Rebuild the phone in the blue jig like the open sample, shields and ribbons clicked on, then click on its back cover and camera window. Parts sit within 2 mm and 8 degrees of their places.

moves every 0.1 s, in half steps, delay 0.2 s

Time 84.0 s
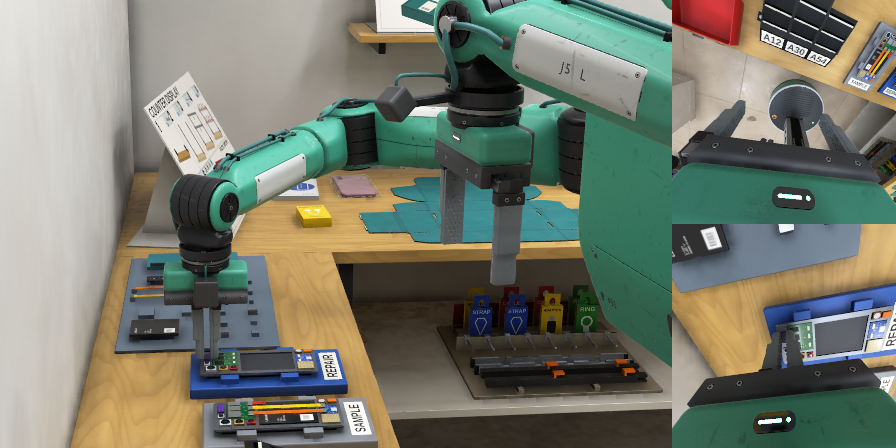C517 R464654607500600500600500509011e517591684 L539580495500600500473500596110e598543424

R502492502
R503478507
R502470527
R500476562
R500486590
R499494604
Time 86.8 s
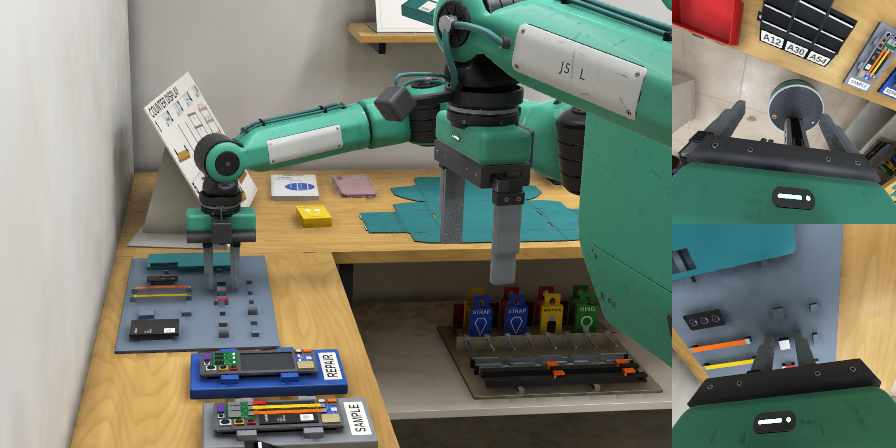C517 R463657687500600500600500510029e551589716 L539580495500600500473500596110e597543425

hold
R501496496
hold
R502496498
hold
R502496500500500500483
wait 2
R502498498
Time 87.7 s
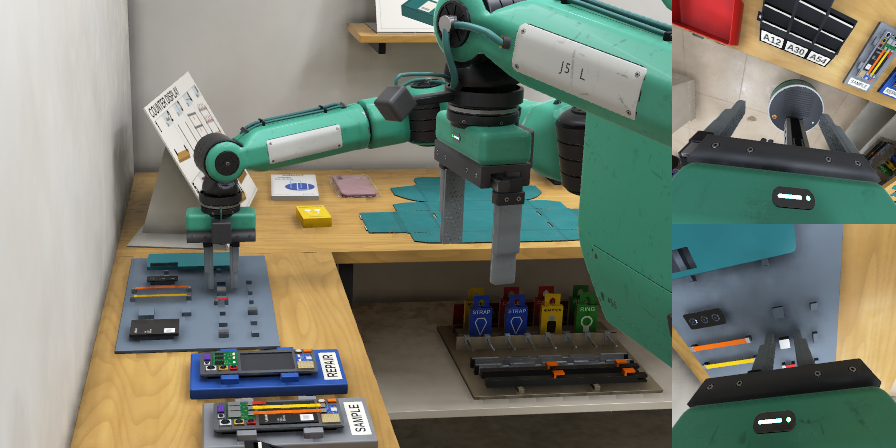C517 R463657687500600500600500510014e550589716 L539580495500600500473500596110e597543425

hold
R502498498500500500497
R502498498500500500497
R502498498500500500497
hold
R502496498
R502482498
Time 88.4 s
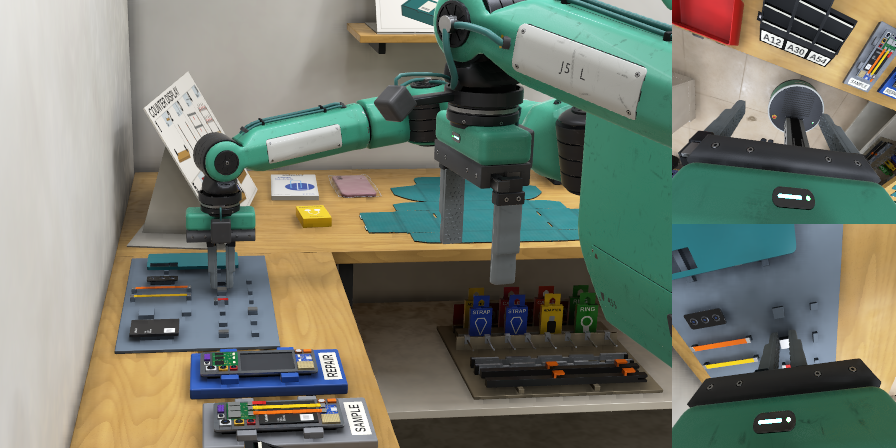C517 R463657687500600500600500510014e550589716 L539580495500600500473500596110e597543425

R503466495
R504452474
R505448450e485488493
R507464422e476490486
R510486402
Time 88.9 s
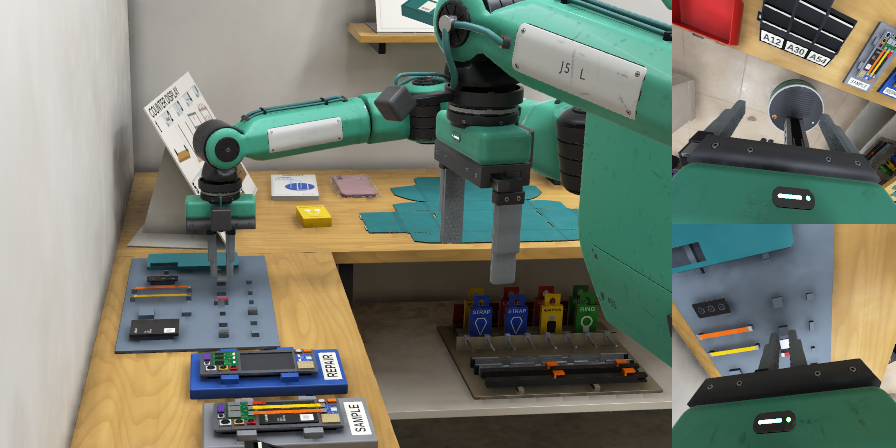C517 R463648681500600499600500510014e550587715 L539580495500600500473500596110e597543425

R510496392
R511498390
R512498390
R512498392e451500462
R512498392
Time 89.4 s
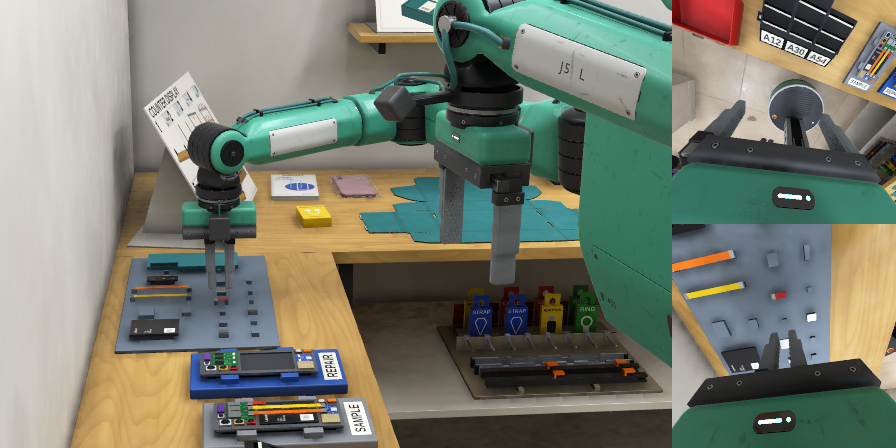C517 R465647653500600500600500509014e540588709 L539580495500600500473500596110e597543425

R510496392
R510496392
R510498394
R511498396
R510500400e451502438
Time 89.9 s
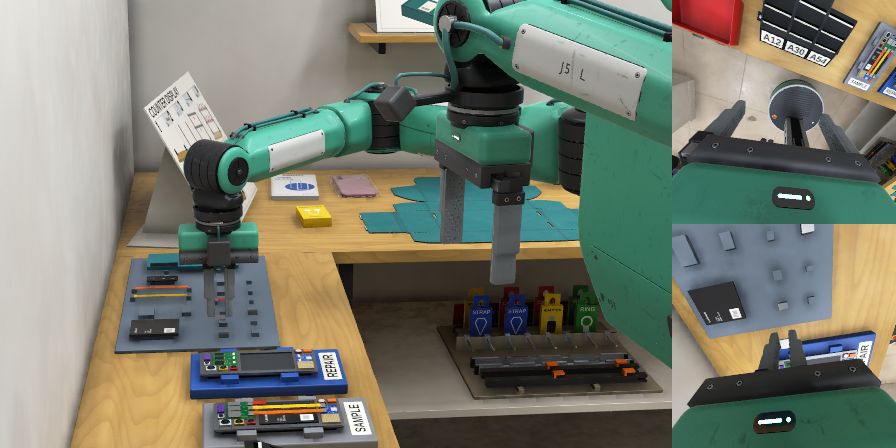C517 R467647624500600500600500509014e526589696 L539580495500600500473500596110e597543425

R508508420e459500446
R507518442
R505522470
R502514490
R502510500
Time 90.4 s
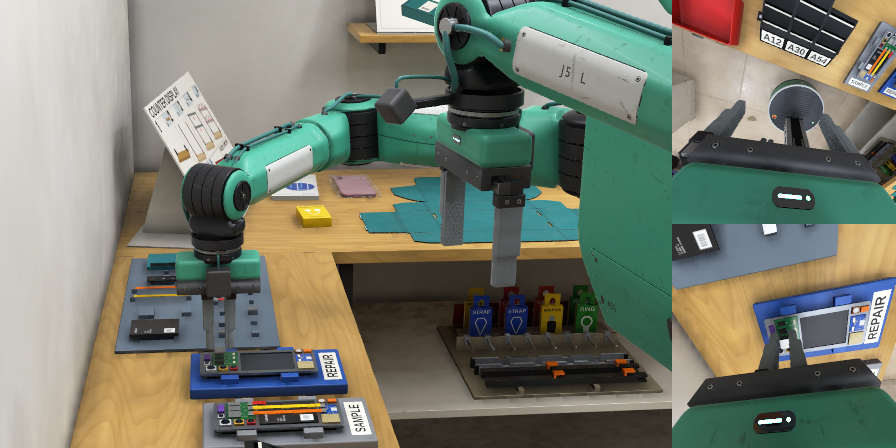C517 R469650605500600500600500509014e517590684 L539580495500600500473500596110e598544425

R502502502
hold
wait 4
R502500502
hold
hold
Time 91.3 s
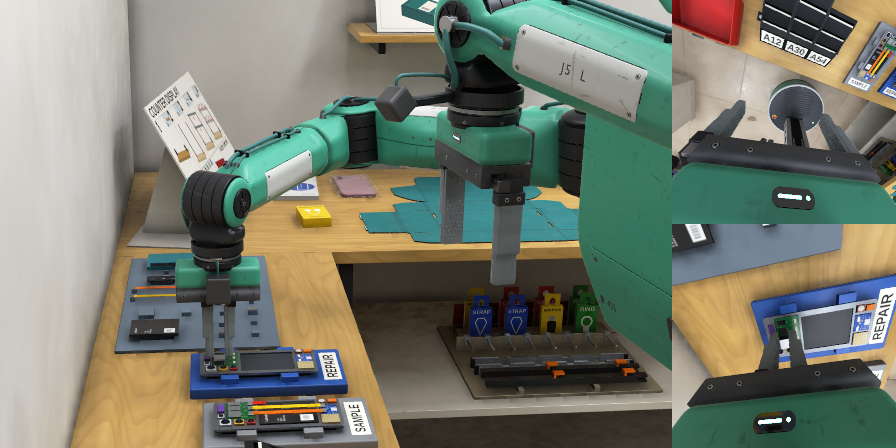C517 R468652605500600499600500510014e517591684 L539580495500600500473500596110e598544425

hold
R502504500
R502508500
hold
R502500500
hold
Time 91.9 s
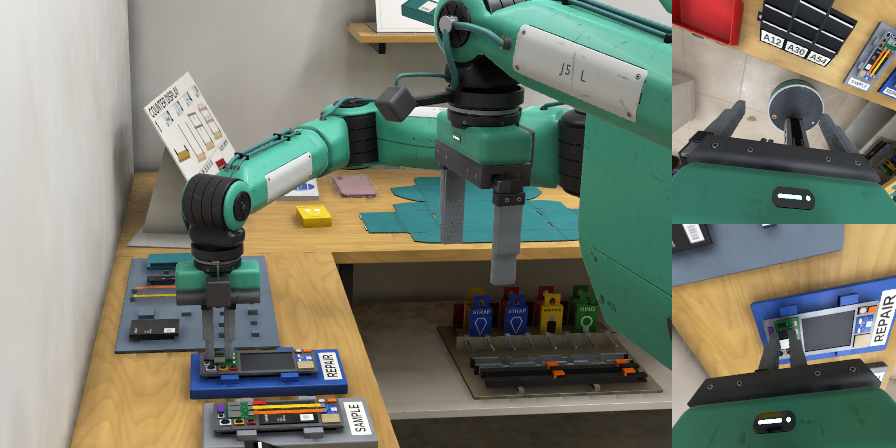C517 R468653605500600499600500509014e517591684 L539580495500600500473500596110e598544425

hold
R502498500500500500507
hold
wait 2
R502494500
R502488500
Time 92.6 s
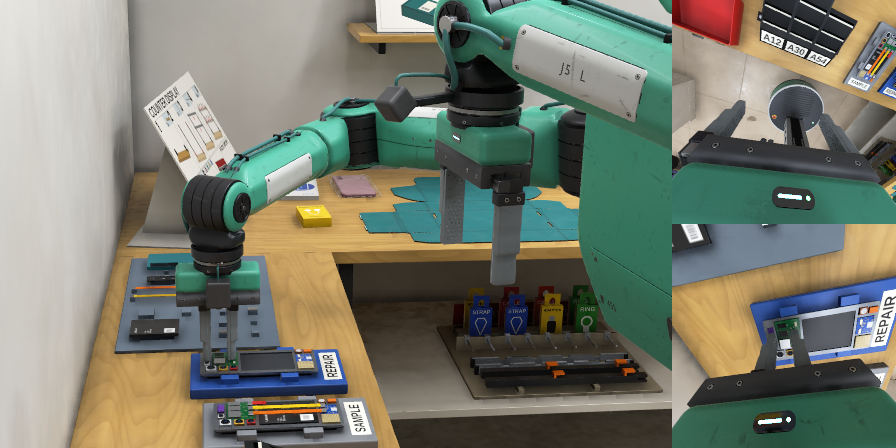C517 R468653605500600499600500509021e517592684 L539580495500600500473500596110e598544425

R503486495
R503492486
R503498486
hold
R502500498
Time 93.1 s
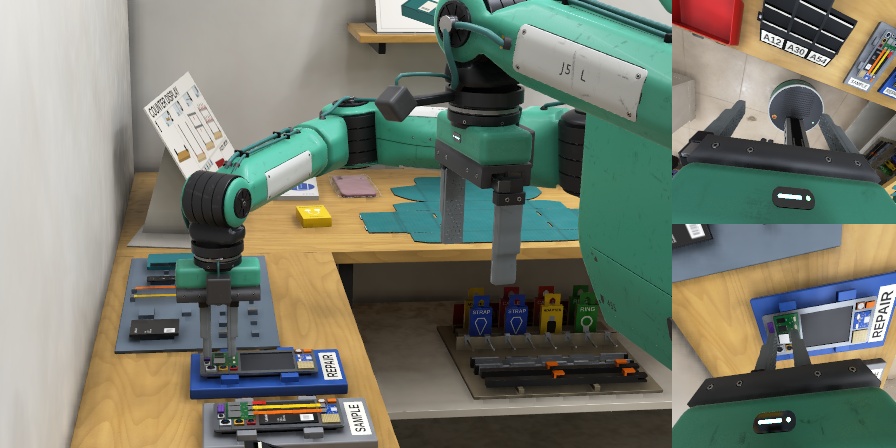C517 R469652603500600499600500510021e516591683 L539580495500600500473500596110e598544425

R502498500500500500479
hold
hold
R502498498
R502500498
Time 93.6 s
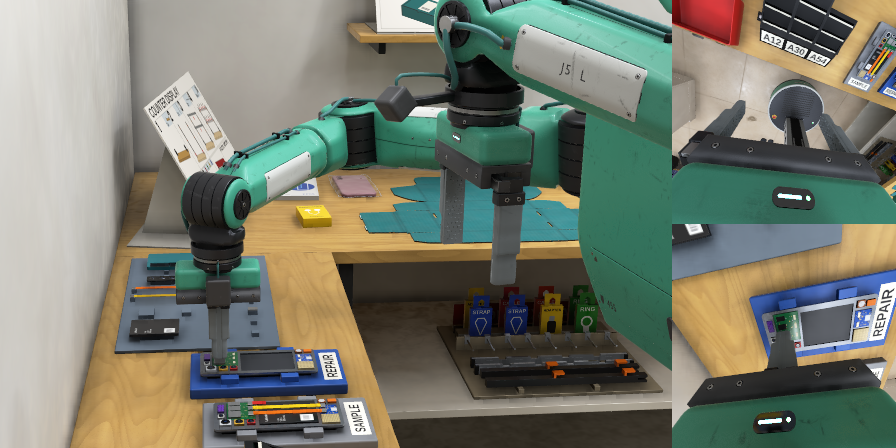C517 R469652603500600500600500510000e516591683 L539580495500600500473500596110e598544425

R502504500
R502508500
R502512500
R502514500
R502520500
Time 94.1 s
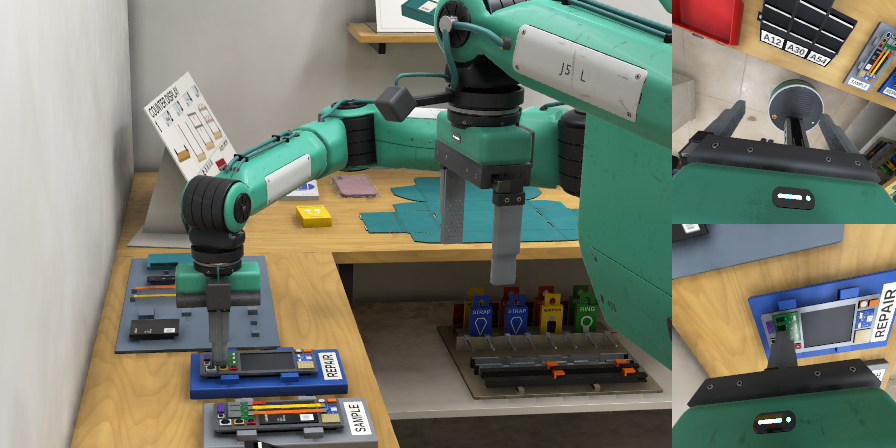C517 R469653603500600499600500509000e516592683 L539580495500600500473500596110e598544425

R502526500
hold
hold
R502518500
R502510500
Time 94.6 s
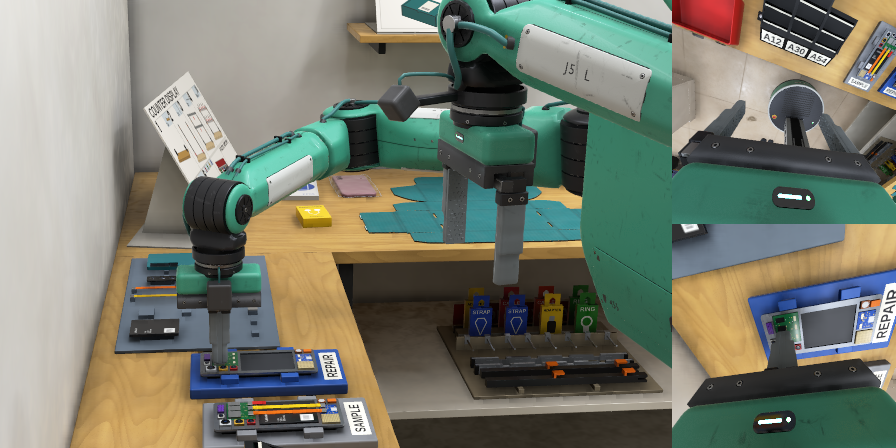C517 R469653603500600499600500509000e516592683 L540580495500600500473500596110e597544425

R502504500
R502500500
R502498500
R502498500500500502500
hold
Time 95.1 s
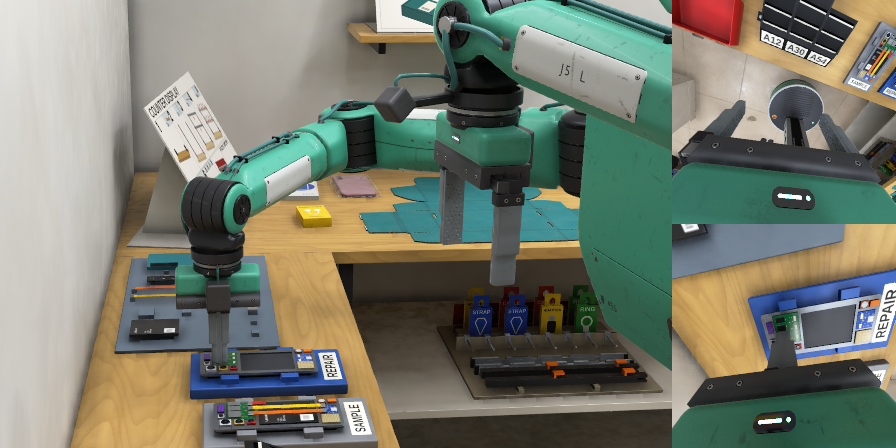C517 R469653603501600500600499510000e516592683 L539580495500600500473500596110e597544425

hold
hold
R503484505
R504472517
R509472551e525484536
R513484587e542482559
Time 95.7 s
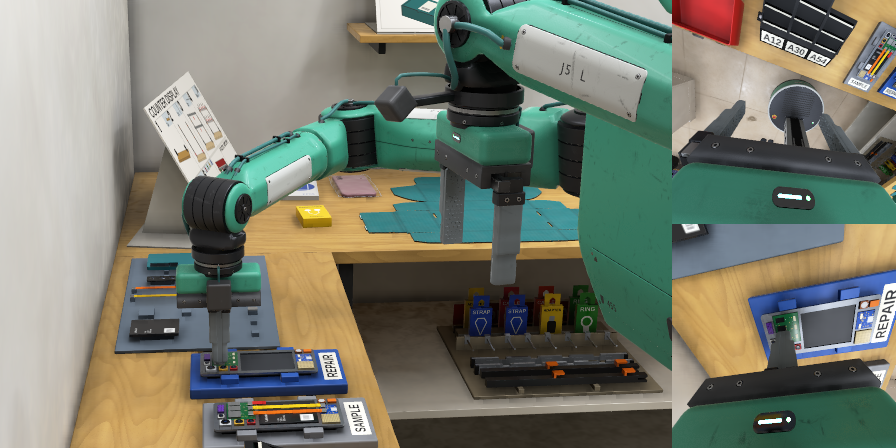C517 R469651604500600499600500510000e517591684 L539580495500600500473500596110e598544425

R515494606
R516498610500500500529
R514496610
R516498610
R516500610
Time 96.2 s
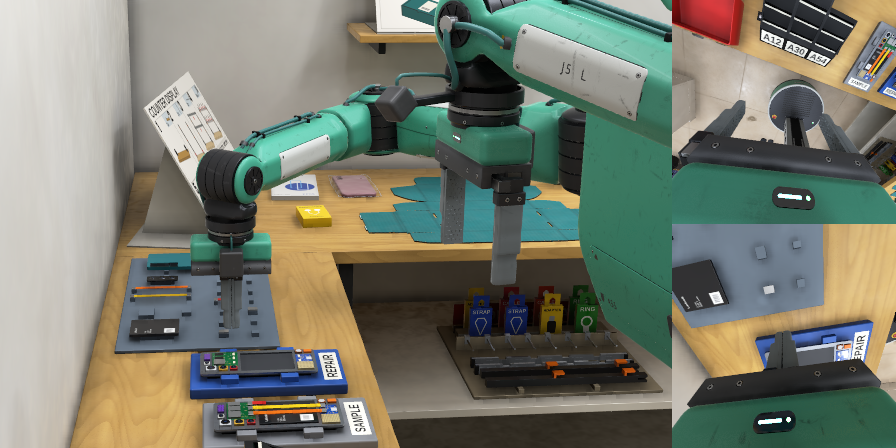C517 R472648629499600499600501509021e533588703 L539580495500600500473500596110e597543425

R515500608
R514502600
R512510585
R508526555
R504540526
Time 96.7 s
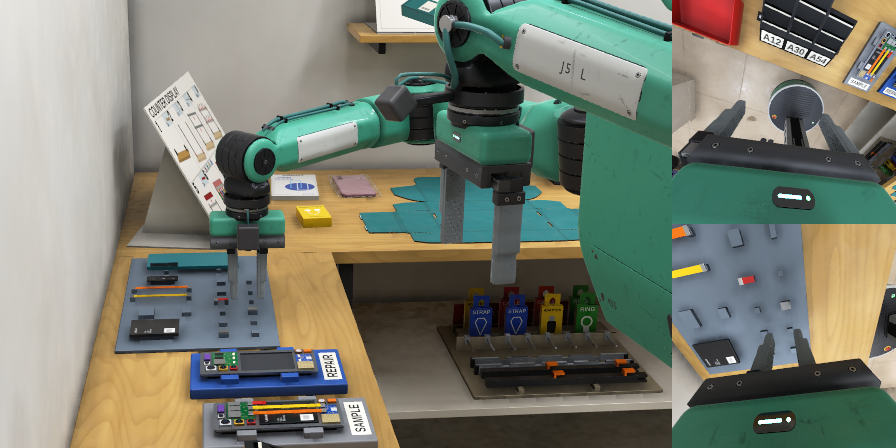C517 R476649658499600499600501509029e551588716 L539580495500600500473500596110e597543425

R505534507
R502518498
R502506498
hold
R502498498
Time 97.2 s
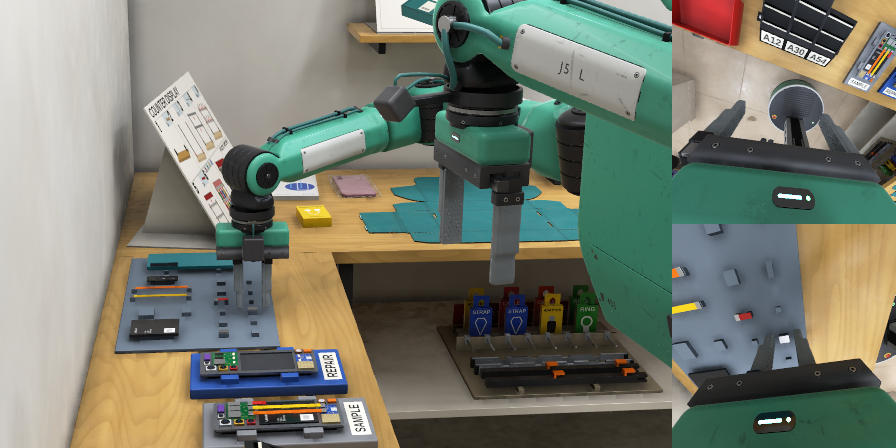C517 R477657663500600500600500509029e552589717 L539580495500600500473500596110e597543425

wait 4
R500496498
hold
hold
R502498498
hold
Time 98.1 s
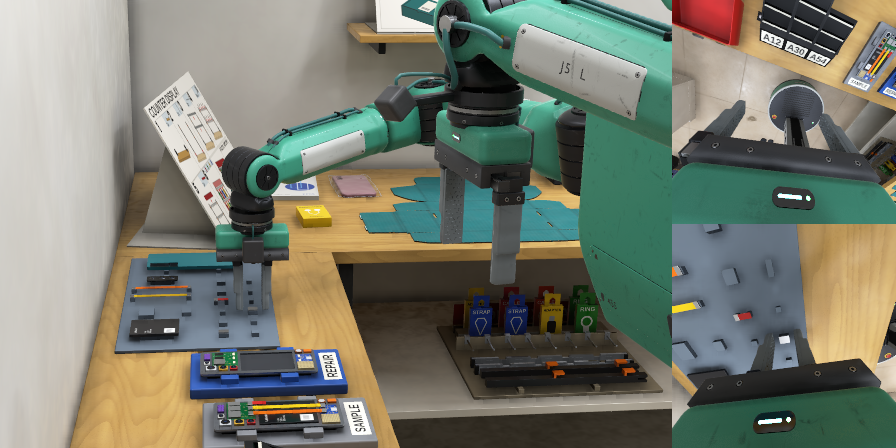C517 R476657663500600500600500509029e552589716 L539580495500600500473500596110e597543425

R502498498500500500483
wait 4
R502498498500500500496
hold
hold
R502482500e496490499
R501466496
R499452477
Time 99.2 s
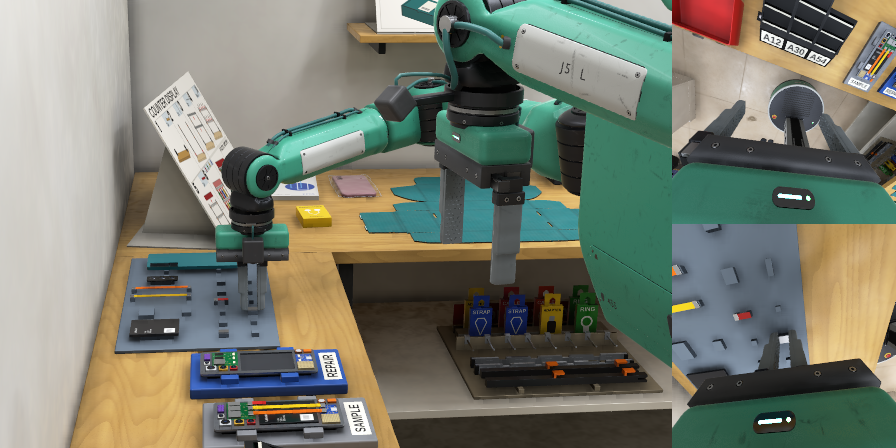C517 R477657663500600500600500509014e552588716 L539580495500600500473500596110e597543425

R496450452
R492464424
R489486405
R486496396
R486498396
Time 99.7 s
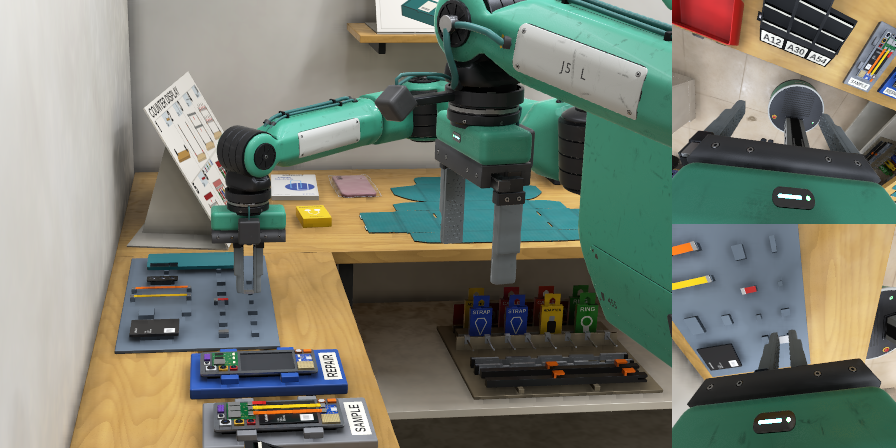C517 R475647651500600500600500509014e543587711 L539580495500600500473500596110e597543425

R488498397e433502442
R488498397e434502436
R486496396e434500430
R489502403e442506431
R491510422e454512440
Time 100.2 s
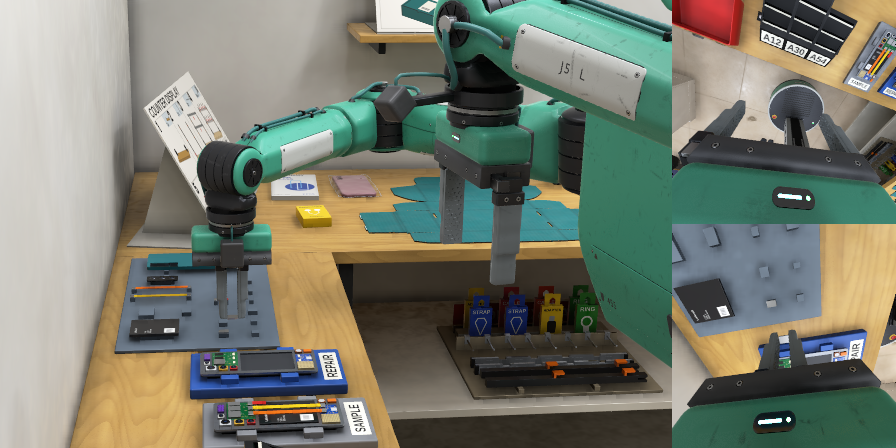C517 R471647623500600500600500509014e525588695 L539580495500600500473500596110e597543425

R494516445e469512456
R498520473e483508476
R502518492e494508490
hold
hold
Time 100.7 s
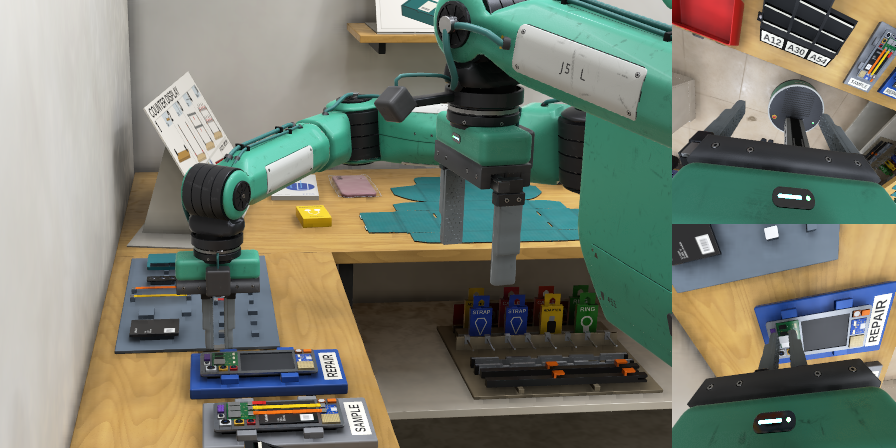C517 R468651607500600500600500509014e518591686 L539581495500600500473500596110e597543425

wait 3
R502498500
hold
hold
R502500502
hold
hold
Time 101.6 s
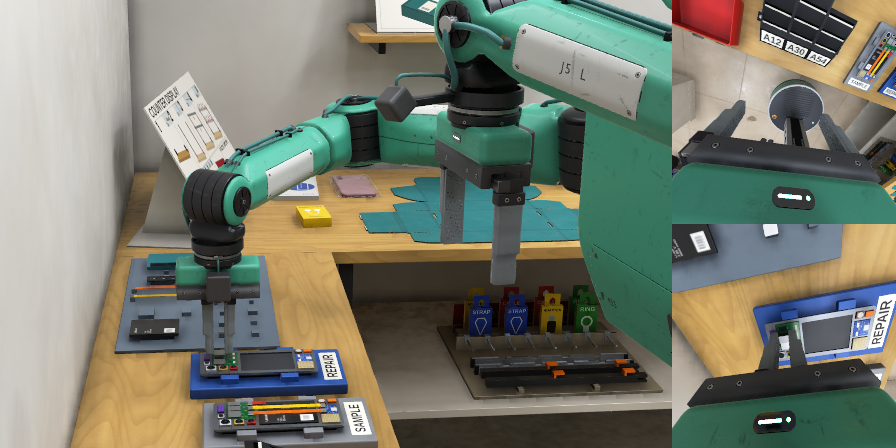C517 R468652607500600499600500509014e518591686 L539580495500600500473500596110e597543424

hold
R502502500
R502508500
hold
hold
hold
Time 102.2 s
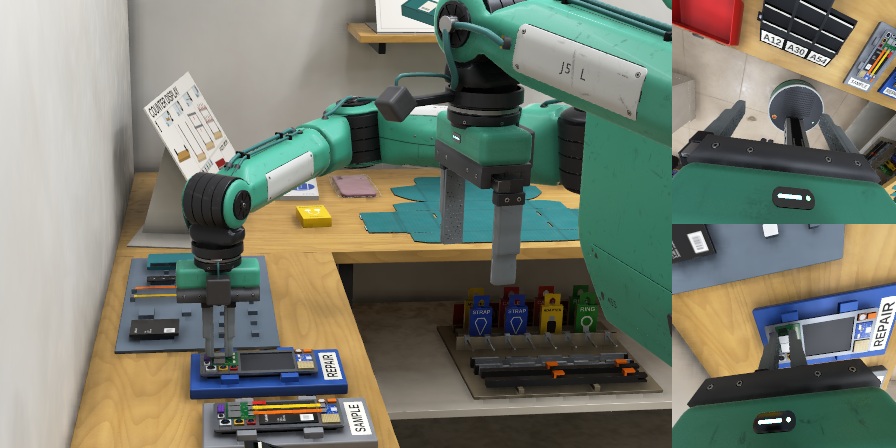C517 R468653607500600499600500509014e518591686 L539580495500600500473500596110e597543424

R502498498500500500510
R502498500500500500507
R502498500
hold
R502494500
R502486500
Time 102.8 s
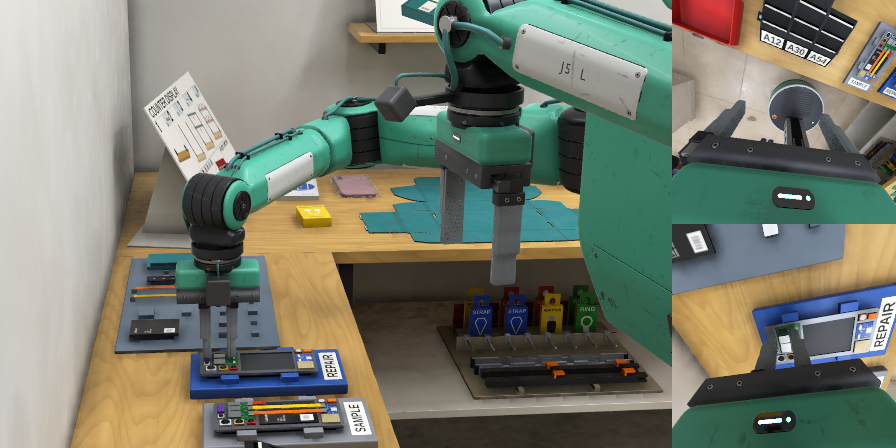C517 R468653607500600499600500509021e518591686 L539580495500600500473500596110e597543424

R502486498
R503494495
hold
R501500496
R500498498500500500478
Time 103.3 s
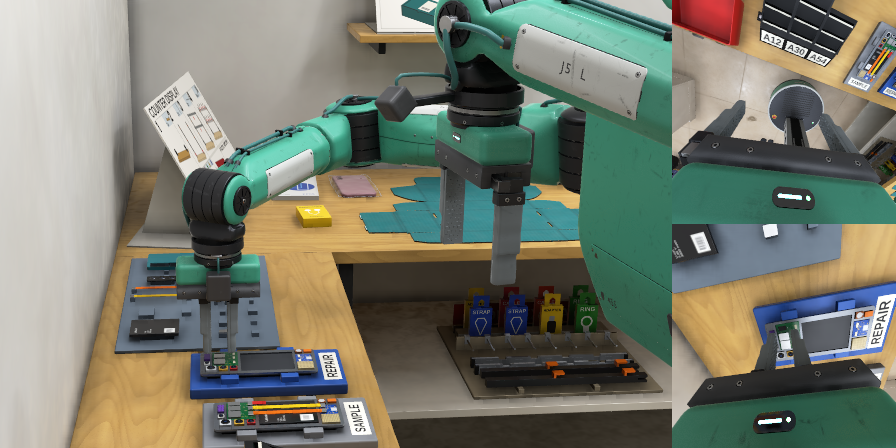C517 R468652607500600499600500509021e518591686 L539580495500600500473500596110e597543424

hold
hold
hold
R502500500
R502504500
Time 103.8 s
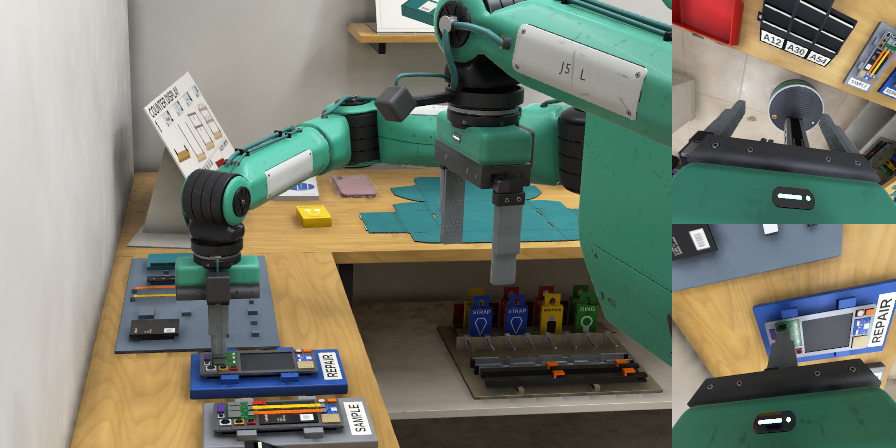C517 R468652607500600499600500509000e518591685 L539580495500600500473500596110e597543424

R502508500
R502512500
R502516500
R504520501
R504526501
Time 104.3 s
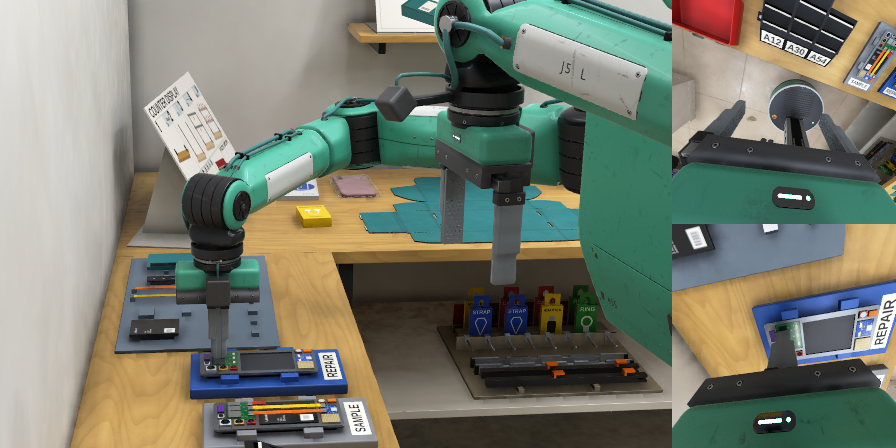C517 R468653607500600499600500509000e518592685 L539580495500600500473500596110e597543424

hold
R504524501
R504518501
R504508501
R504504501
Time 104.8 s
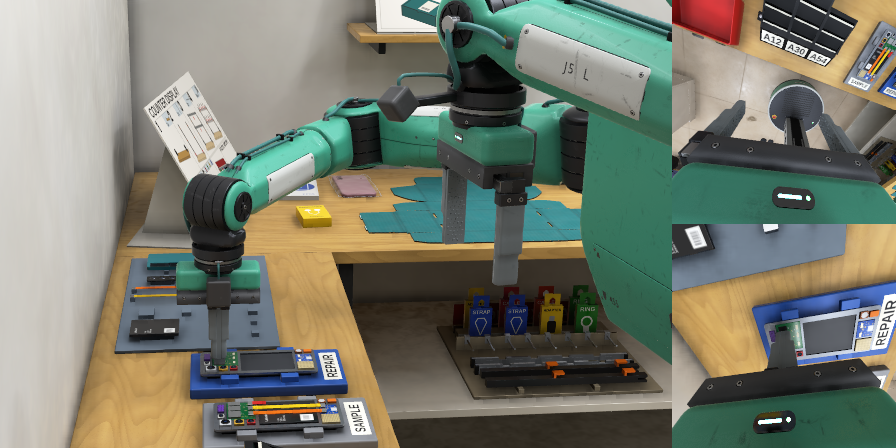C517 R468653606499600499600501509000e518592685 L539580495500600500473500596110e597543425

R504498501
hold
hold
hold
hold
hold
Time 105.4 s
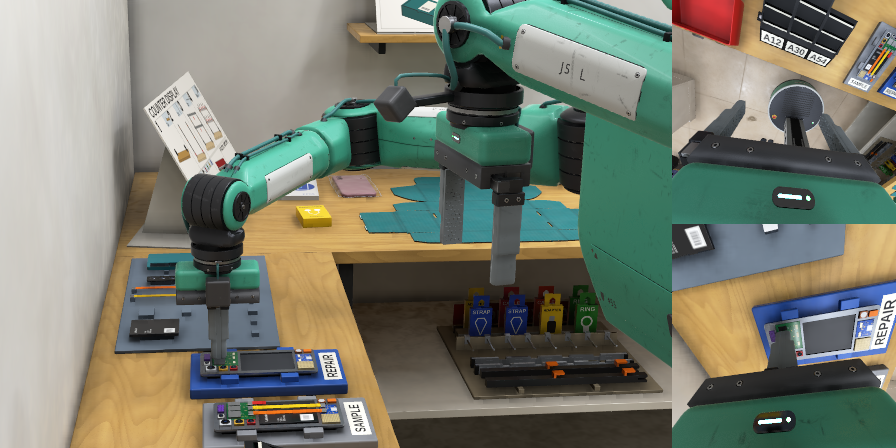C517 R468653607500600499600500509000e518592685 L539580495500600500473500596110e598543424

hold
R502486502
R501474513
R499472539
R500482566500500500529
R498490580e537490547
R499496586e537486545
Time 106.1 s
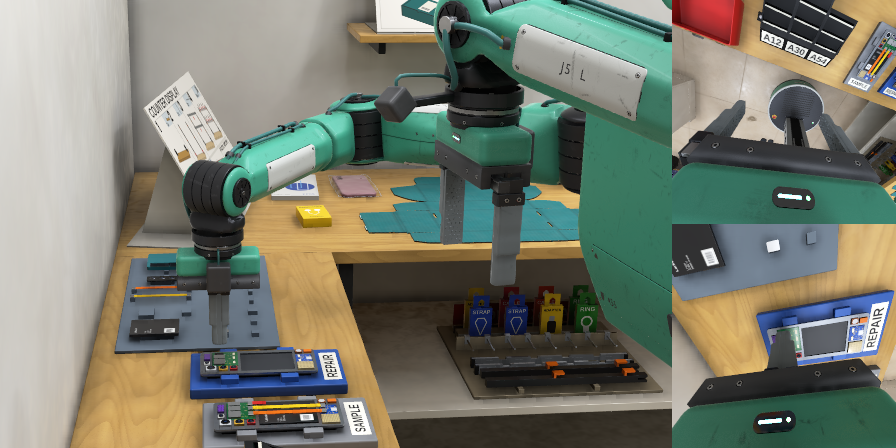C517 R468649614500600499600500509000e522590691 L539580495500600500473500596110e597543424

R497498585
R498502582
R499512567
R499524549
R501530525
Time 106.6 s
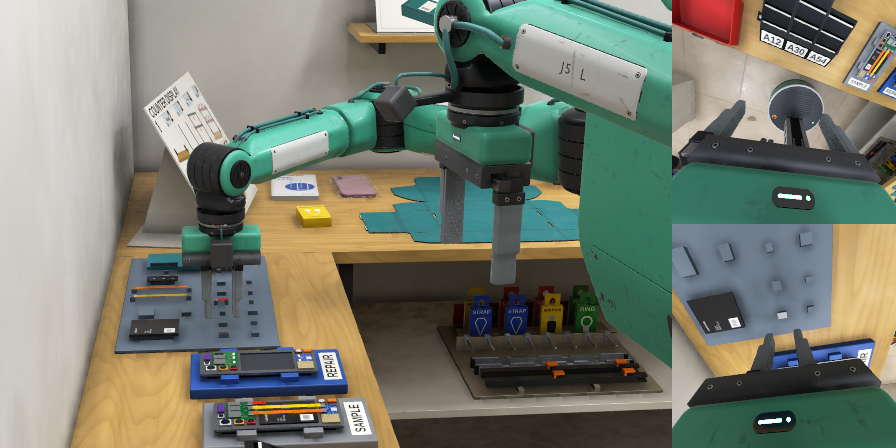C517 R467650636500600499600500509029e533589703 L539580495500600500473500596110e597543425

R503532507
R502524498
R500512498
R502504498
hold
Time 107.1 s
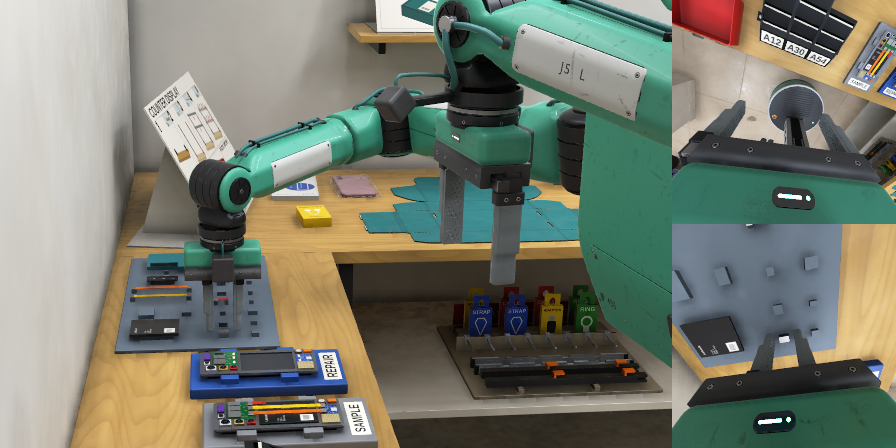C517 R467657640500600500600500509029e534591704 L539580495500600500473500596110e597543425

R502498500
hold
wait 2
R502498498500500500483
hold
hold
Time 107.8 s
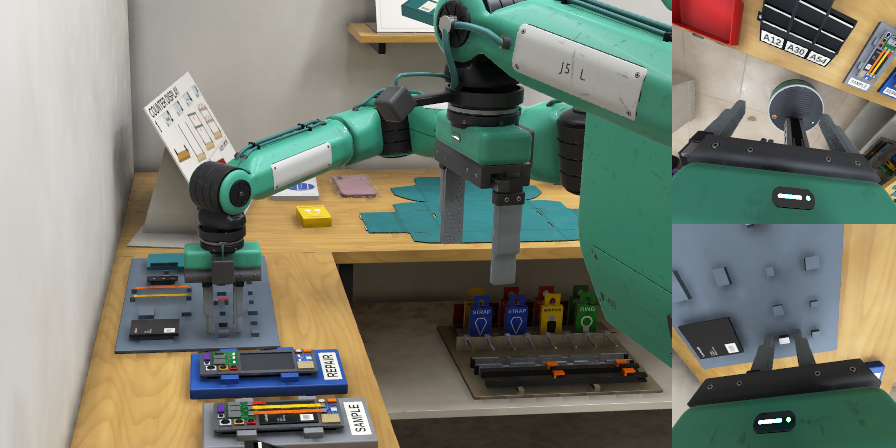C517 R467657640500600500600500509023e534591704 L539580495500600500473500596110e597543425

hold
hold
R502498500500500500496
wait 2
R502484498
R501470496
R502454484
R504448464
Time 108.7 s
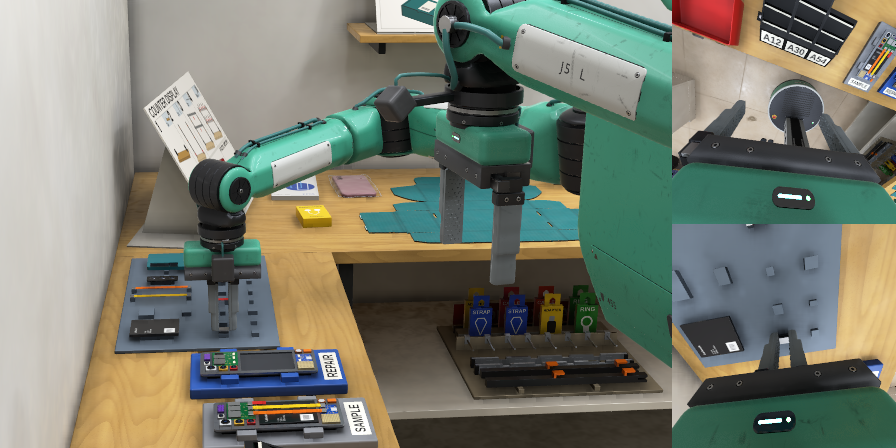C517 R467655639500600499600500509014e534590704 L539580495500600500473500596110e597543425

R504462437
R505482415e455494455
R505496405e447496443
R506500409
R506512430500500502500
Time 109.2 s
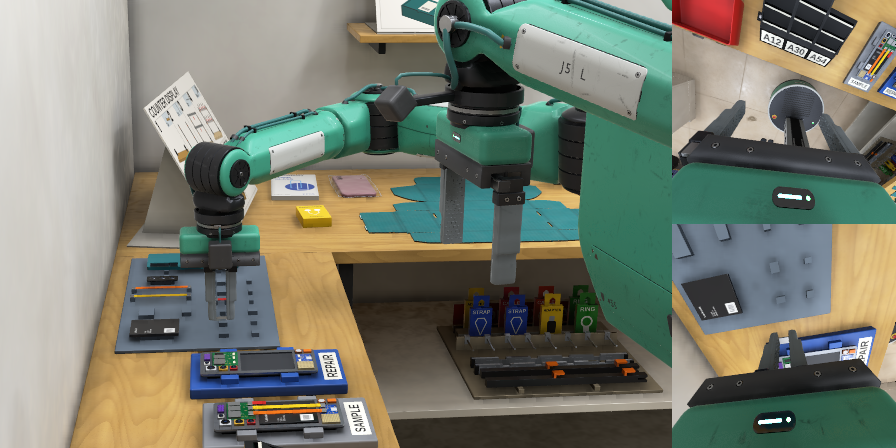C517 R467647622500600500600500509014e525588695 L539580495500600500473500596110e597543425

R504520454
R503520478
R501516494
R502508500
hold
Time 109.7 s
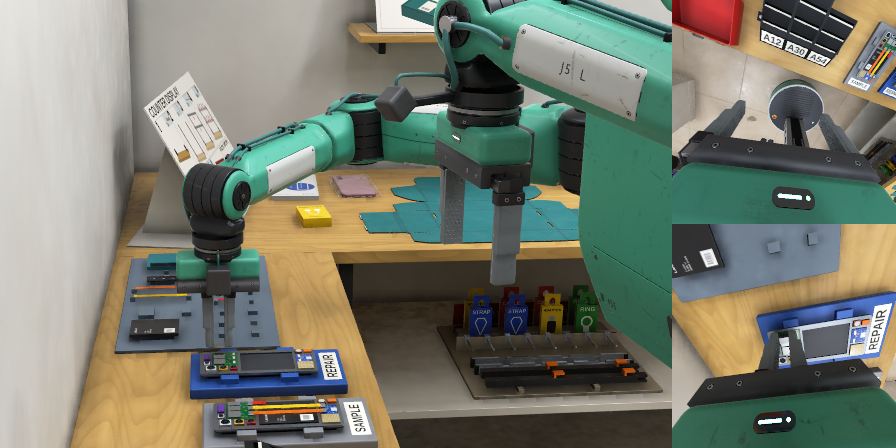C517 R468652611500600500600500509014e520591688 L539580495500600500473500596110e597543425

hold
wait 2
R502502500
R502506502
R502506502
hold
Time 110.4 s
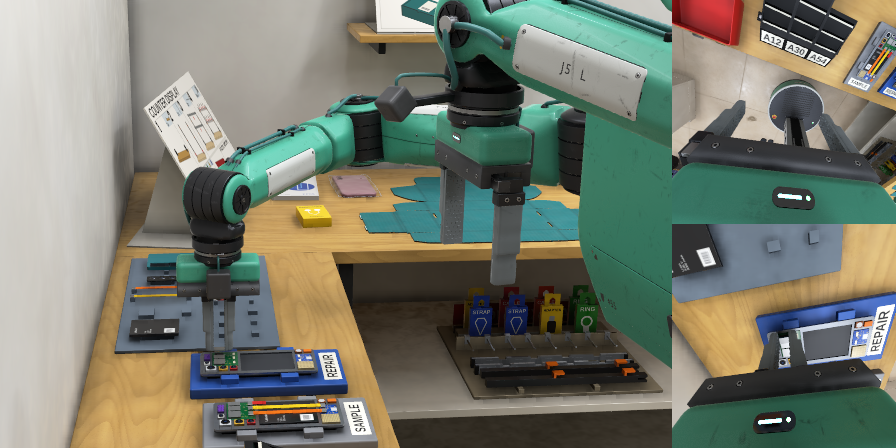C517 R468653611500600499600500509014e520591688 L539580495500600500473500596110e598543425

hold
hold
R502498498500500500510
R502498498500500500507
hold
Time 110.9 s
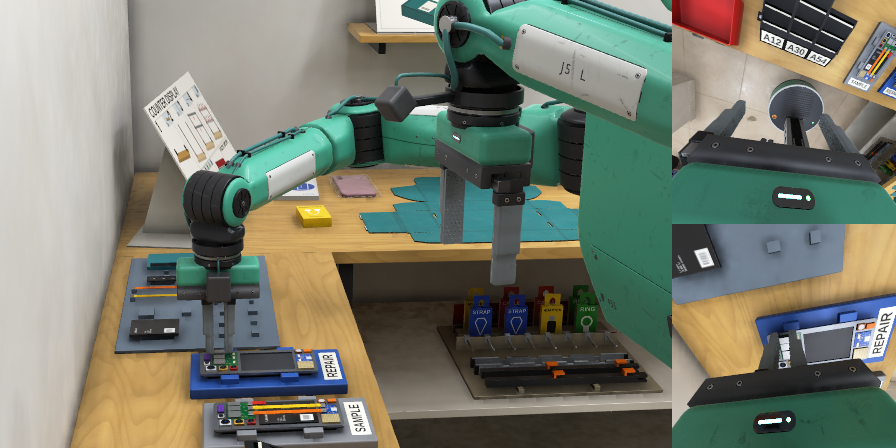C517 R468653611500600499600500509024e520591688 L539580495500600500473500596110e597543425

hold
R502494500
R502486500
R502486498
R503494495
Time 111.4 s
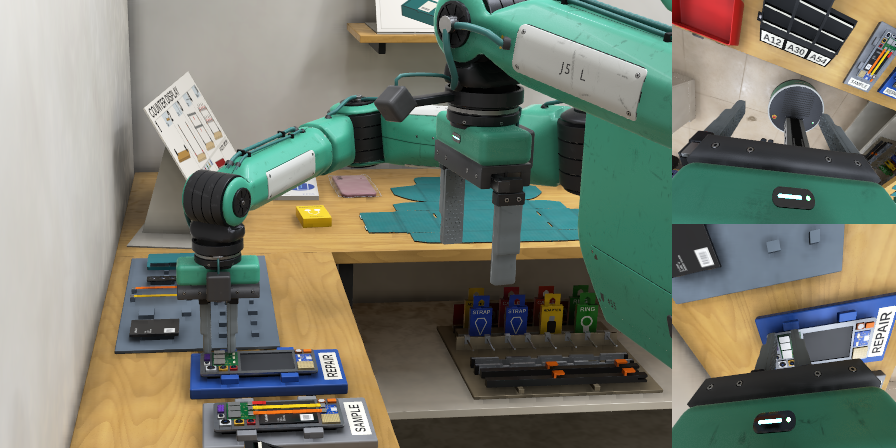C517 R468652611500600499600500509021e520591688 L539580495500600500473500596110e597543425

R502498492
hold
R502498498
R502498500500500500478
hold
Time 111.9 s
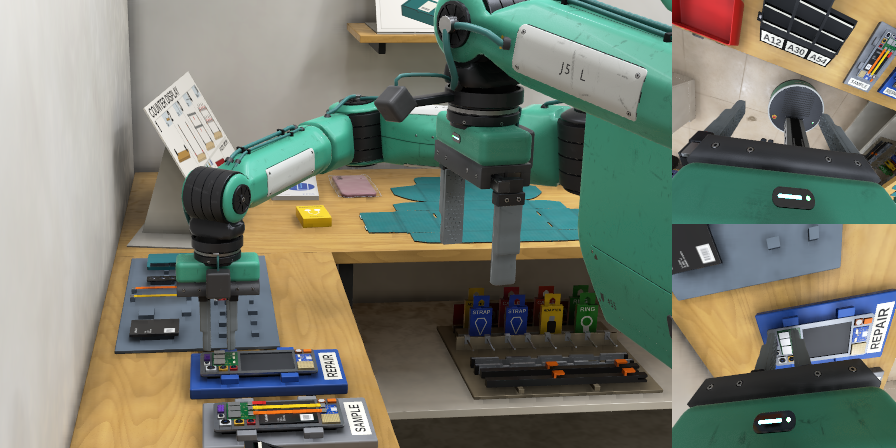C517 R468652610500600499600500509021e520591688 L539580495500600500473500596110e597543425

hold
hold
R502500498
R502504498
R502508500
R502512500
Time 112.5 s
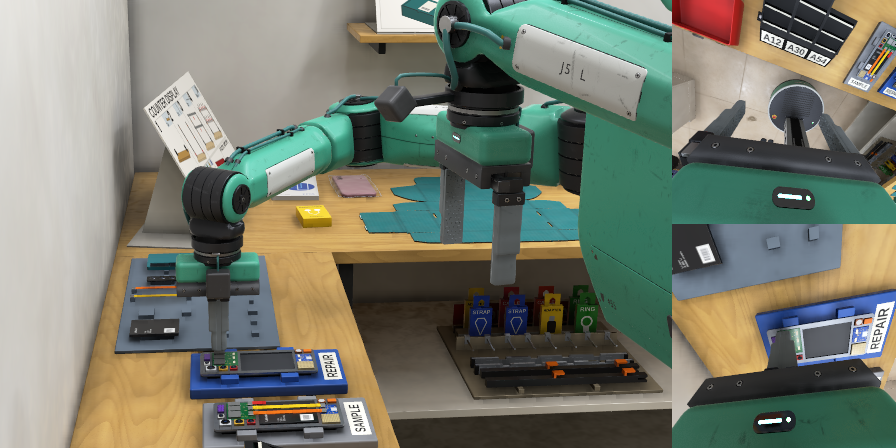C517 R468652610500600499600500509000e519591687 L539580495500600500473500596110e597543425

R502514500
R502520500
R504524501
R504526501
R504524501
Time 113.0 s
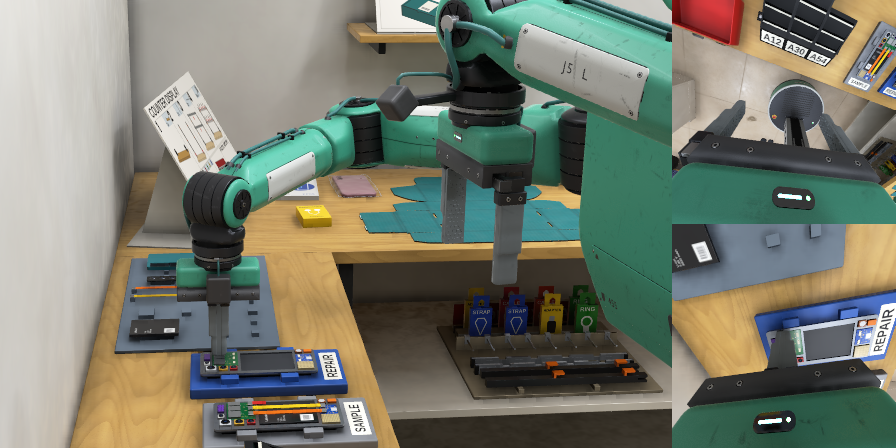C517 R468653610499600499600501509000e519592687 L540580495500600500473500596110e597543425

R504516501
R504508501
R504504501
R504498501
hold
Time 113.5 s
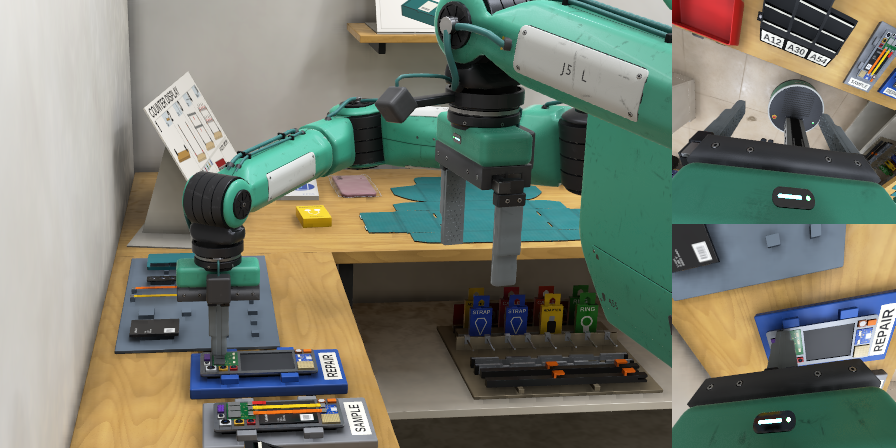C517 R468653610500600499600500510000e519592687 L539581495500600500473500596110e597543425

hold
hold
hold
hold
R499484504e497486497
R494472509500498500500e498482500
